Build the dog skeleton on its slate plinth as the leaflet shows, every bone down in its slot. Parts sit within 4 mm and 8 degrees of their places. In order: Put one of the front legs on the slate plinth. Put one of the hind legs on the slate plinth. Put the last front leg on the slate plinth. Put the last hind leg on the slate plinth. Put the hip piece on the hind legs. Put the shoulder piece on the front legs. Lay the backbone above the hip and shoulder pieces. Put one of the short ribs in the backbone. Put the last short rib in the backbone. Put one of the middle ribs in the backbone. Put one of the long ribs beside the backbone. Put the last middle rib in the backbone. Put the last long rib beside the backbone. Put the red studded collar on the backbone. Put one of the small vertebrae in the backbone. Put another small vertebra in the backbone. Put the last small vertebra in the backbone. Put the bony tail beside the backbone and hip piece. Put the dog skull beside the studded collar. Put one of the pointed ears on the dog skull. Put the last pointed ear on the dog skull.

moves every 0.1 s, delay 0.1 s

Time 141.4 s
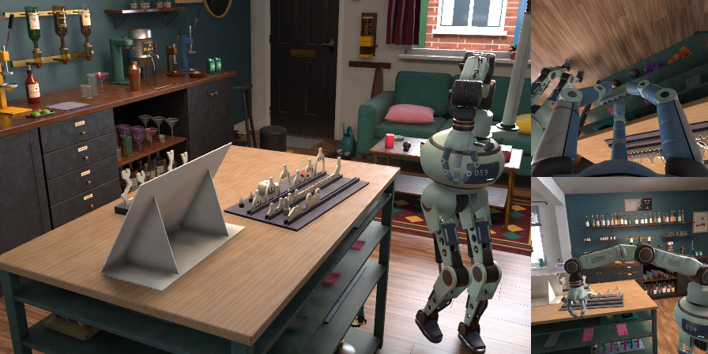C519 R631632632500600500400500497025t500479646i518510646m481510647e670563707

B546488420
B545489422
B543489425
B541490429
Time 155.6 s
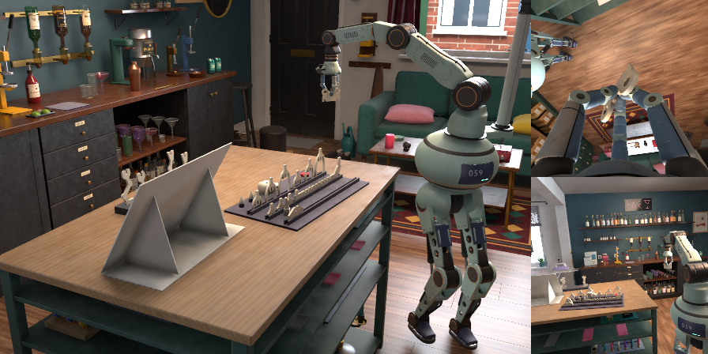C519 R570615890501600499471501596000t500489646i505504646m494504644e637547839

B452500585
B453500584
B454500582
B456500579
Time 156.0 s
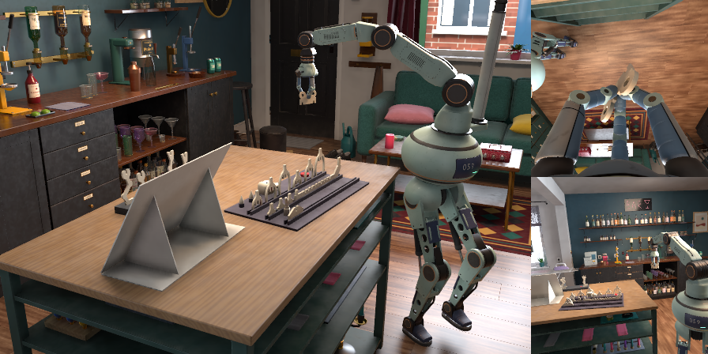C519 R545614874501600499450501587000t500489646i505504646m494504644e624547840

B457500576
B458501574
B461501570
B463501567
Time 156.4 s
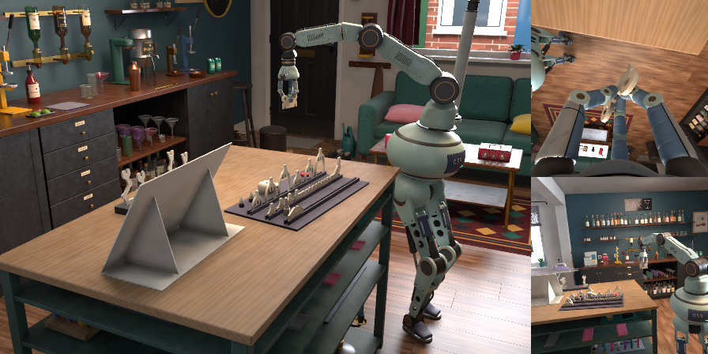C519 R524614853501600499431501573000t500489646i505504646m494504644e609547838

B466501561
B468501556
B471501551
B474501546
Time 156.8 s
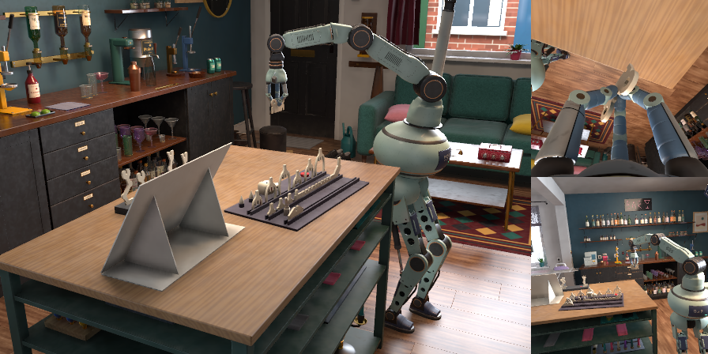C519 R510614830501600500418501557000t500489646i505504646m494504644e595547832

B478501540
B481500534
B485500527
B489501520
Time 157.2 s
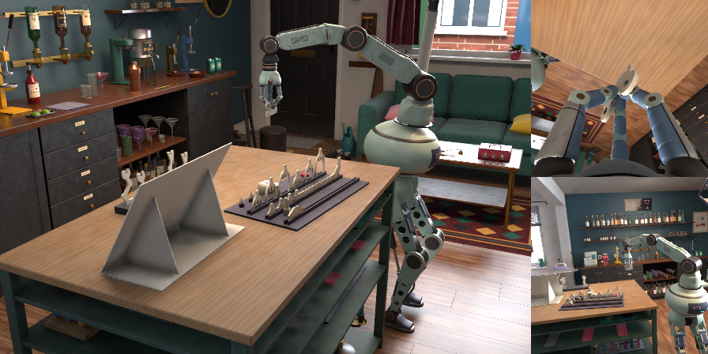C519 R505615817501600500412501548000t500489646i505504646m494504644e590547829

B493501513
B497500506
B497500502
B494501500
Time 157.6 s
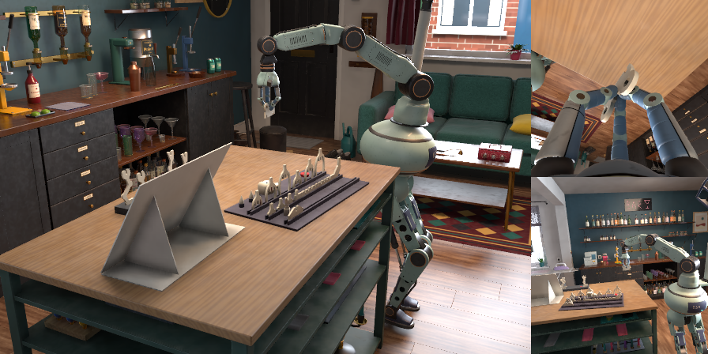C519 R503614812501600500410501544000t500489646i505504646m494504644e587547828

B488501500
B481501500
B475502500
B470503500
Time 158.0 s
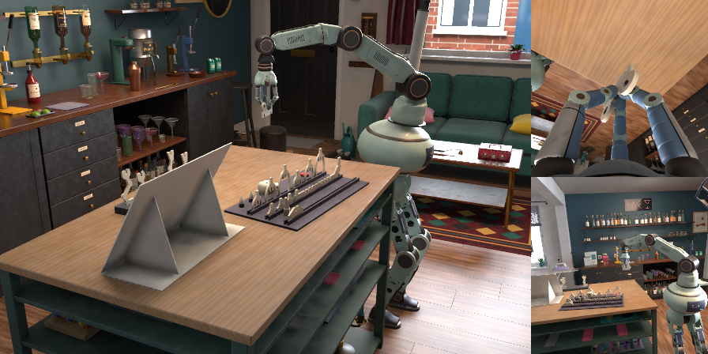C519 R499614814501600500410501544000t500489646i505504646m494504644e584547830

B465503500
B460503500
B455503500
B451504500
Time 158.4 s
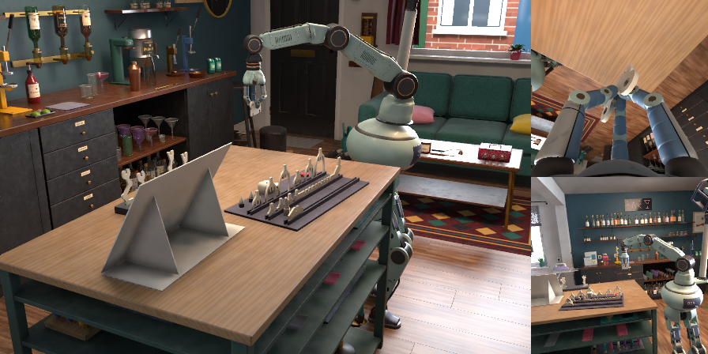C519 R484614823501600500410501544000t500489646i505504646m494504644e566547840

B447504500
B442505500
B438505500
B436505501
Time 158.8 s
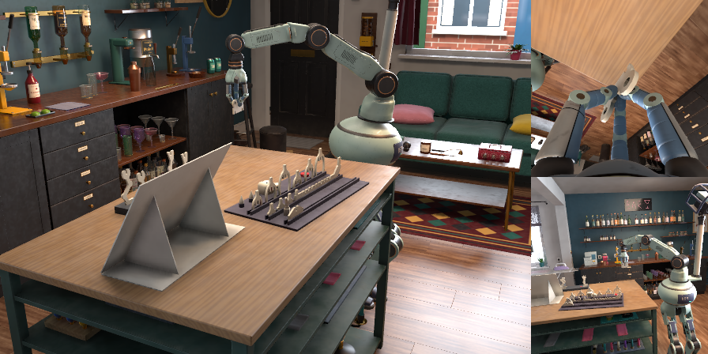C519 R464614835501600500410501544000t500489646i505504646m494504644e545547853

B432505501
B431505500
B429506500
B428506500
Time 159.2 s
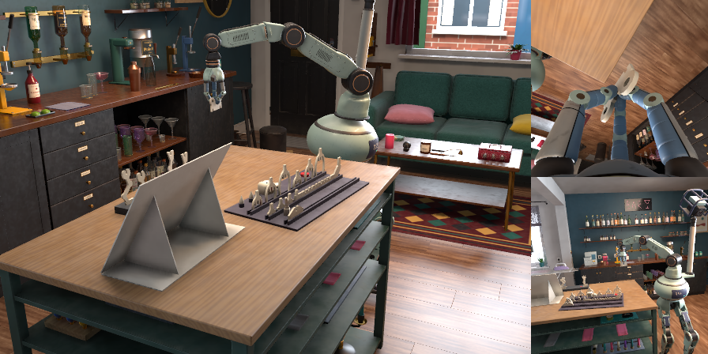C519 R441614848501600500410501544000t500489646i505504646m494504644e526547864

B427506500
B426506500
B427506500
B427506500
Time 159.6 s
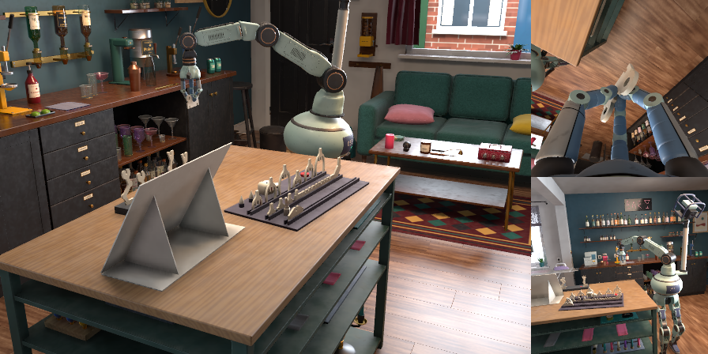C519 R410615866501600500410501544000t500489646i505504646m494504644e491547884

B427505500
B429505500
B432505501
B434506501
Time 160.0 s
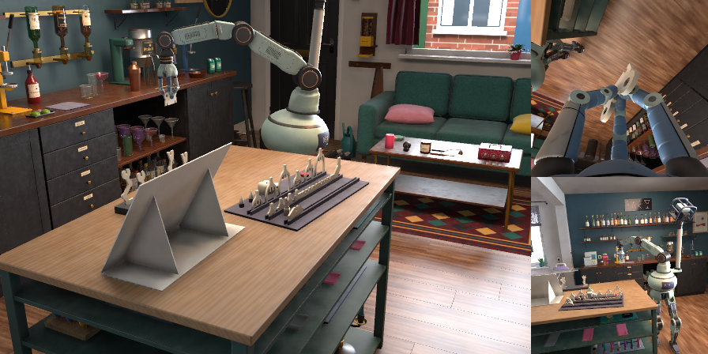C519 R383615882501600500410501544000t500489646i505504646m494504644e465547900

B435506500
B439505500
B443504500
B447504500
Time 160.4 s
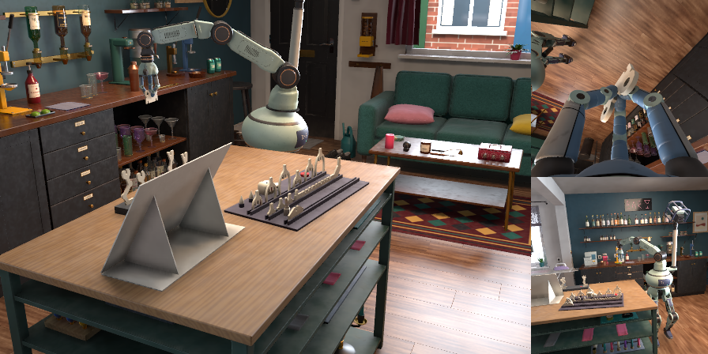C519 R362615895501600500410501544000t500489646i505504646m494504644e447547910

B451504500
B455503500
B460503500
B466503500
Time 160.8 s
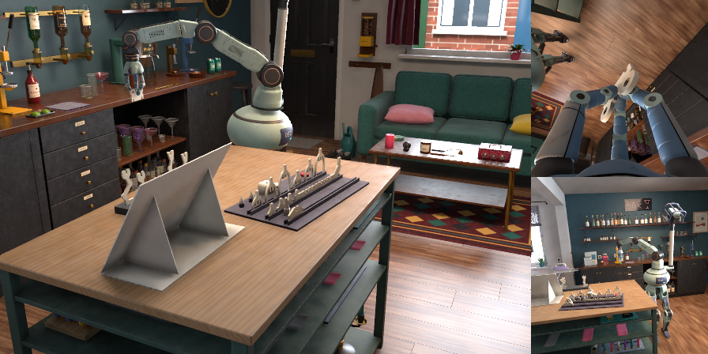C519 R344614905501600500410501544000t500489646i505504646m494504644e428547921

B471503500
B476502500
B482501500
B488501500
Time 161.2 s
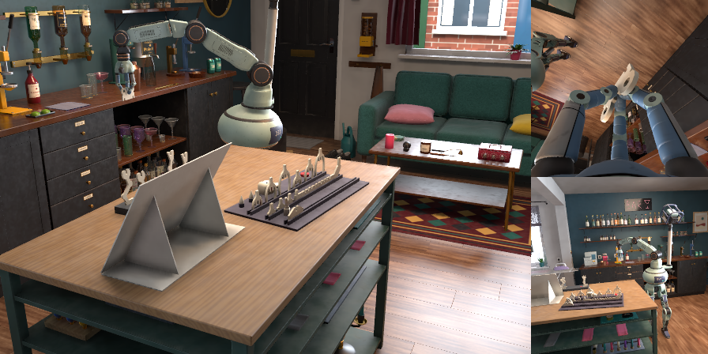C519 R332615912501600500410501544000t500489646i505504646m494504644e417547928

hold
B498500502
B497499507
B493499514
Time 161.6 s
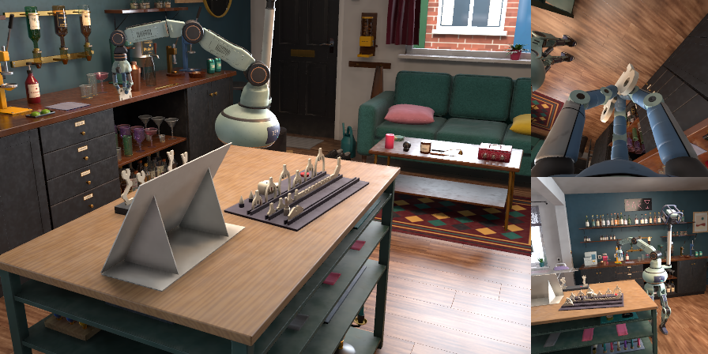C519 R330614913501600500410501543000t500489646i505504646m494504644e414547929

B488499521
B485499527
B482498533
B478497540
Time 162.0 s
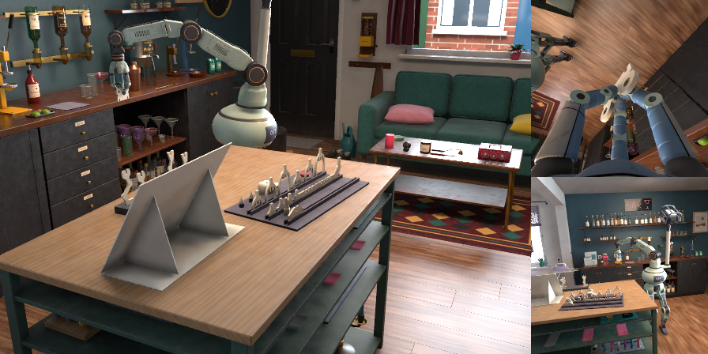C519 R327614904501600500407501537000t500489646i505504646m494504644e410547925

B475497546
B472496552
B470496557
B467495563
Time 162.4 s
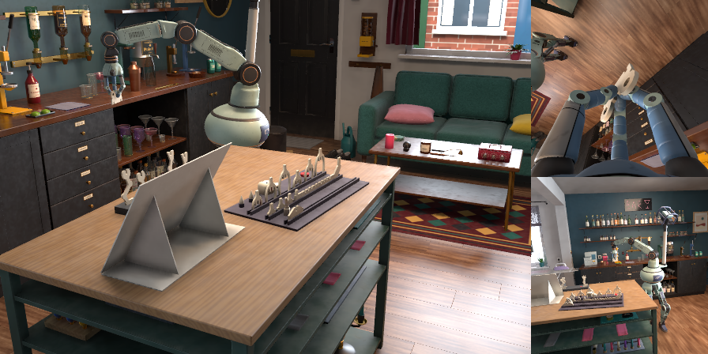C519 R324614883501600500403501523000t500489646i505504646m494504644e402547915

B465495566
B463494570
B461494574
B459494577
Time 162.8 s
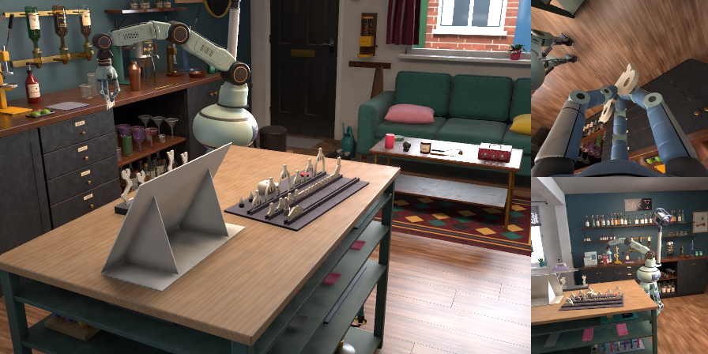C519 R325614854501600500400501503000t500489646i505504646m494504644e395547901

B457493580
B456493583
B456493584
B455492585
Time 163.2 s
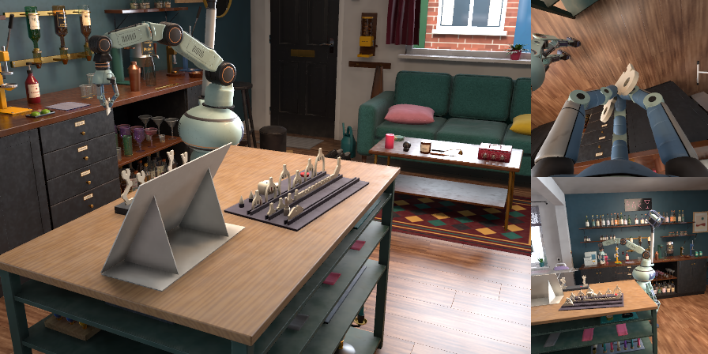C519 R332614825501600500402501482000t500489646i505504646m494504644e391547888

B455492584
B455493585
B455493585
B457493582
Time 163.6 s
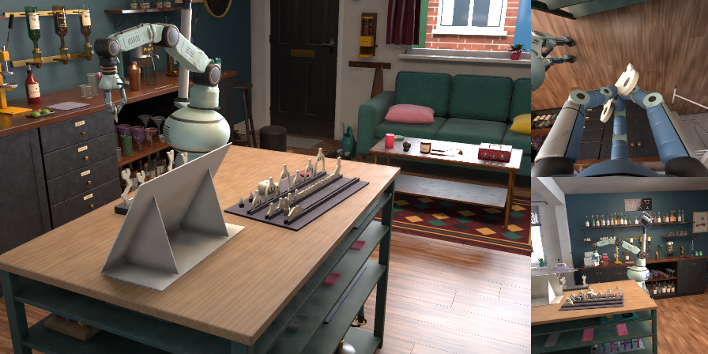C519 R352615789501600501411501455000t500489646i505504646m494504644e391547863

B457493582
B459493579
B460493575
B462494572
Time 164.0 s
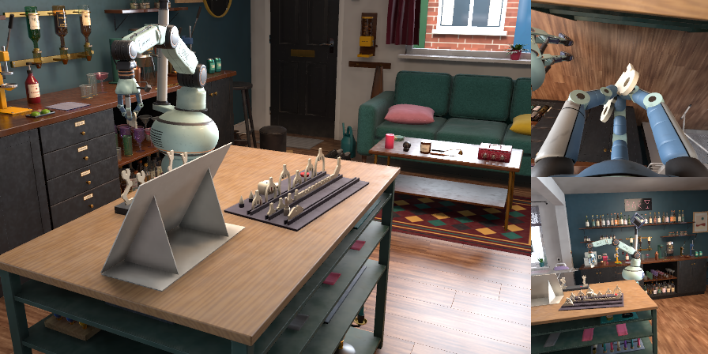C519 R376615764501600501425501434000t500489646i505504646m494504644e395547846

B464495569
B466495565
B468496559
B471496553
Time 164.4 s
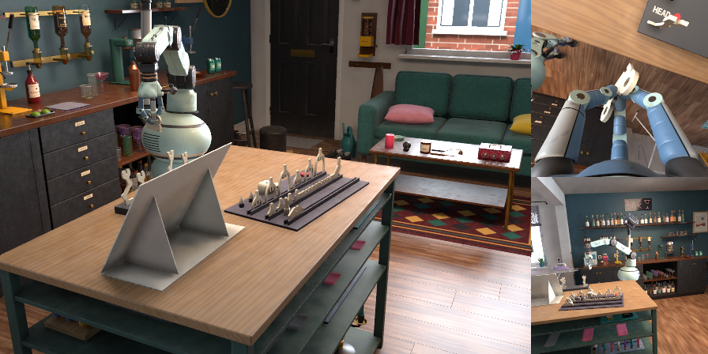C519 R400614748500600501439501420000t500489646i505504646m494504644e402547832

B474497549
B477497544
B480497538
B484498531
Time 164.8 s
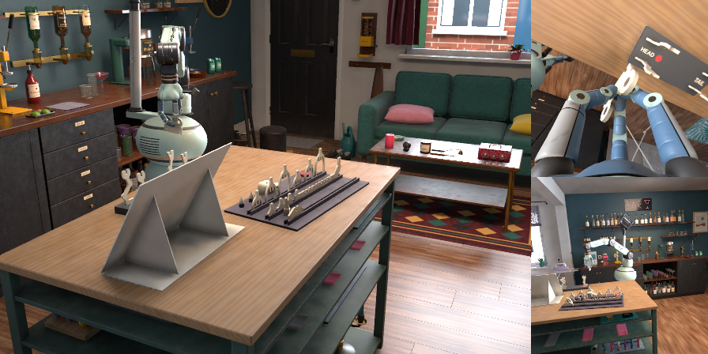C519 R417615740500600501450501413000t500489646i505504646m494504644e407547826

B487499524
B491499517
B494499510
B497500504
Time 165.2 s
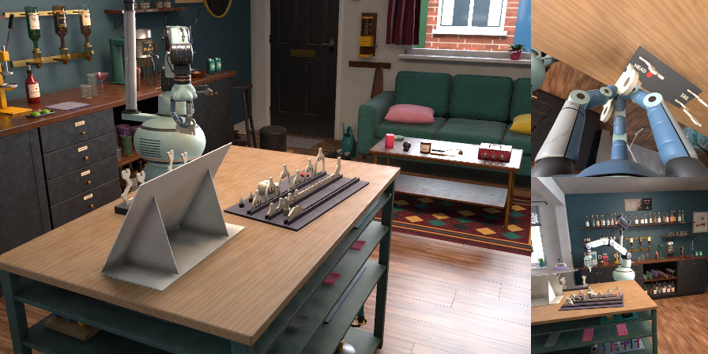C519 R428615737500600501457501410000t500489646i505504646m494504644e411547821

B490501500
B475501499
B459501499
B449501500
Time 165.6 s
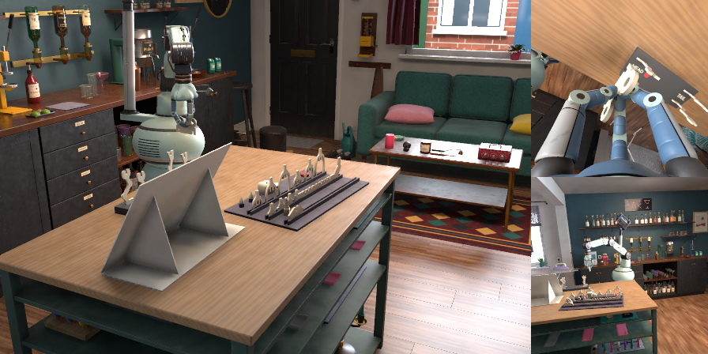C519 R425614732500600500457500410000t500489646i505504646m494504644e407547813

B447502500
B452502500
B463501500
B479500500
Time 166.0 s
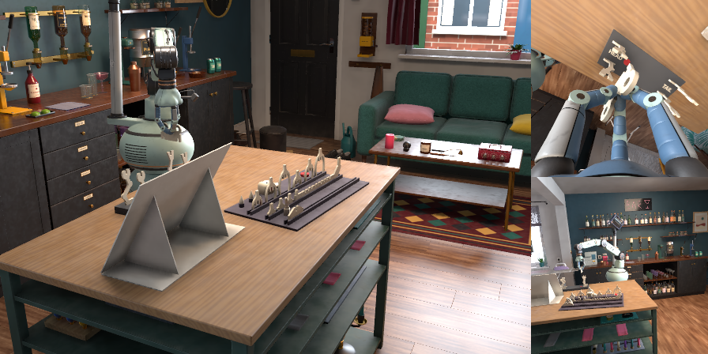C519 R415615711500600501457501410000t500489646i505504646m494504644e397547794

hold
hold
hold
hold
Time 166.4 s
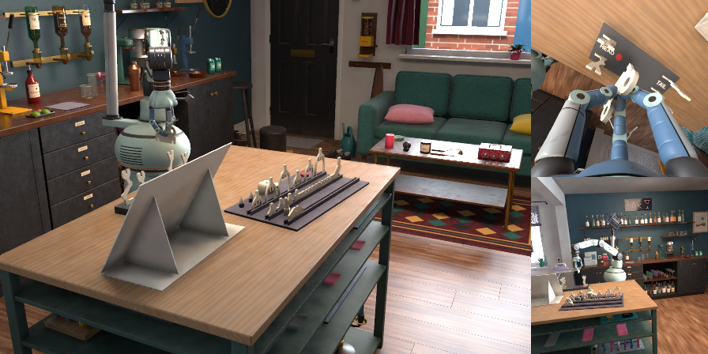C519 R414614709500600501457501410000t500489646i505504646m494504644e397547793

hold
hold
hold
hold
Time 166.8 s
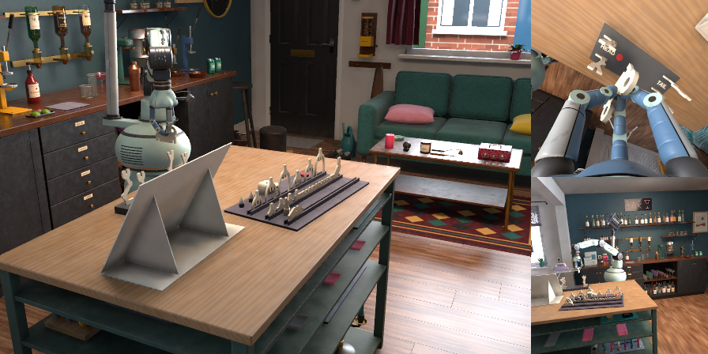C519 R414615708500600501457501410000t500489646i505504646m494504644e397547793

B493499499
B481498498
B466497496
B453496495
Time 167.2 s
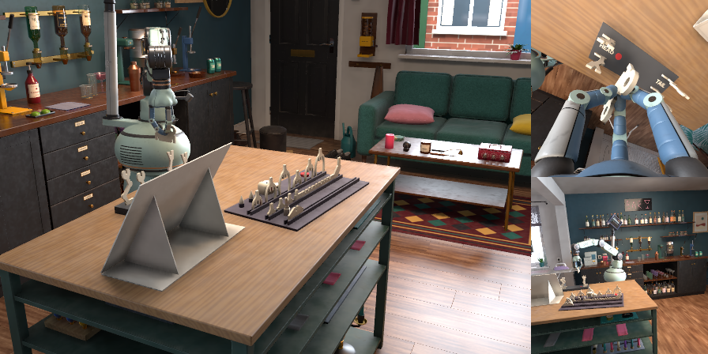C519 R412614705500600501457501410000t500489646i505504646m494504644e394547786

B445496494
B441496494
B442495494
B446495495
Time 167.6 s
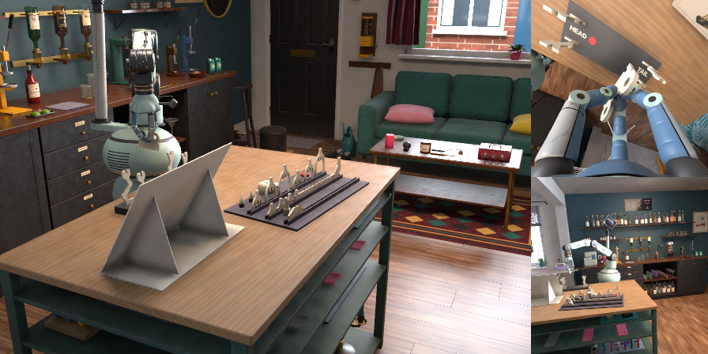C519 R401615684500600501455501410000t500489646i505504646m494504644e386547768

B455496495
B469498496
B484499498
hold
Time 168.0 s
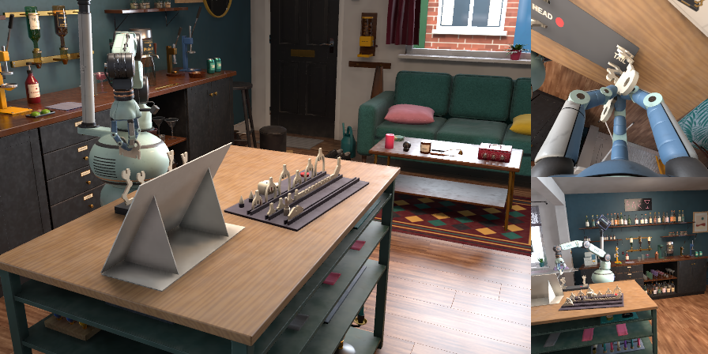C519 R391615664501600502454502411000t500489646i505504646m494504644e378547749

hold
hold
hold
hold
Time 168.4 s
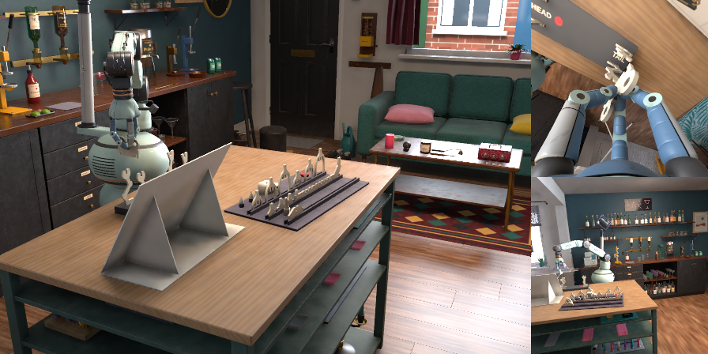C519 R391614664500600501454501411000t500489646i505504646m494504644e377547749

hold
hold
R502503501
R503507502
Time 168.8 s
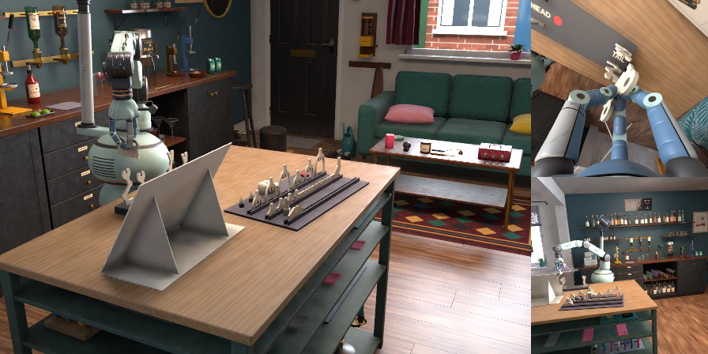C519 R391615664500600501454501411000t500489646i505504646m494504644e377547749

R504511502499499500500
R504514503
R503513502
R502510501
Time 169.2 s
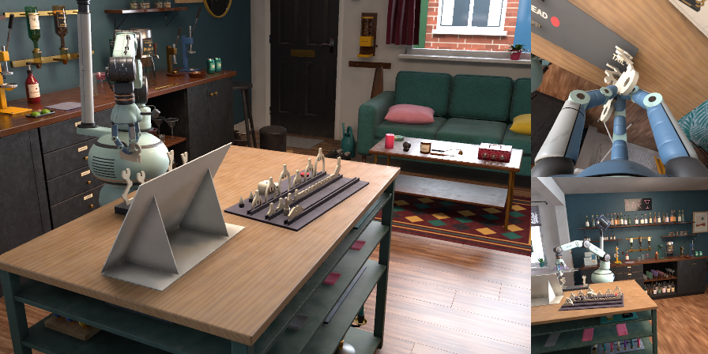C519 R393620665500600500455500411000t500489646i505504646m494504644e378546749

hold
hold
R500500500
hold
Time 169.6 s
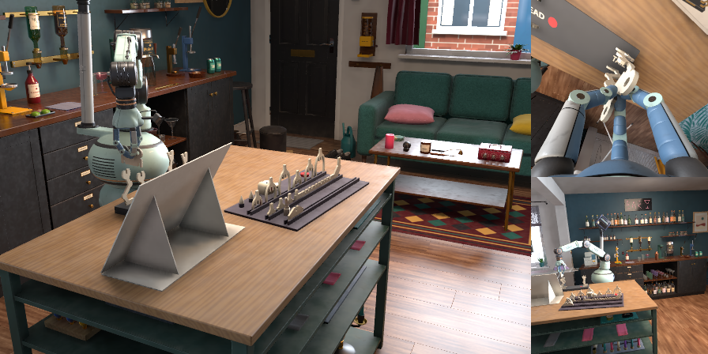C519 R393622665500600500455500411000t500489646i505504646m494504644e378546749

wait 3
R500503500500499499500
R500506499499498498500
R500508499499498497500
R500509500500498498500
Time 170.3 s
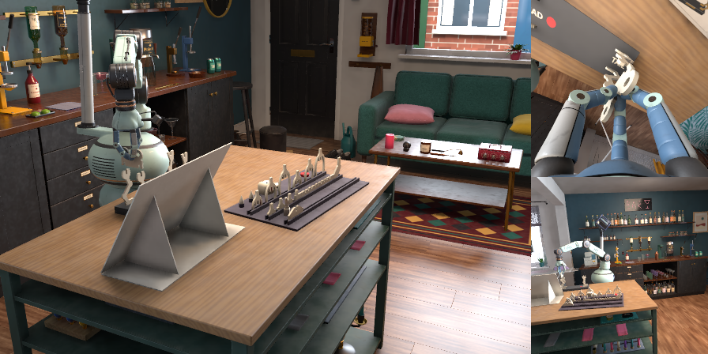C519 R393624665502600499456501410000t500489646i505504646m494504644e378546749

R500509500
R501509500
R500509500
R500510500
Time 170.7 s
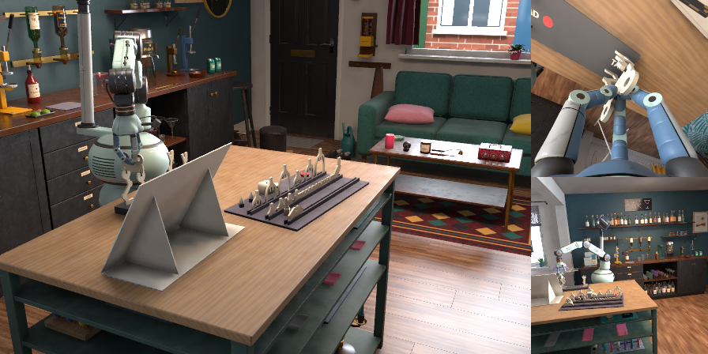C519 R393628665503600500458501409000t500489646i505504646m494504644e378547749

R500512500
R500512500
R500508500
R500505500
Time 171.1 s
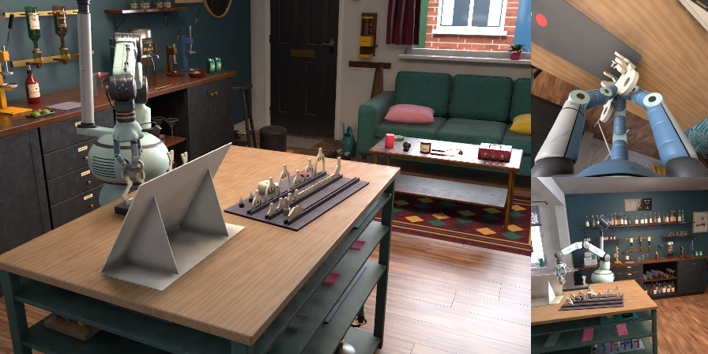C519 R393633665503600500458501409000t500489646i504504646m494504644e378548748

hold
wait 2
Rt500513493i485490489m514491490
Rt500499500i499500500m501500500
Rt500498500i502501500m498501500
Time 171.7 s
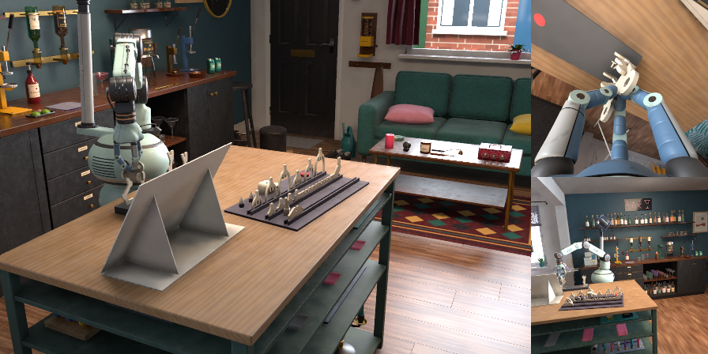C519 R393633665504600500458501409001t500489646i505505646m494504644e378549748

Rt500496500i503502500m497502500
Rt500491500i511505500m492504500
Rt500490500m491504501
Rt500494500i510504500
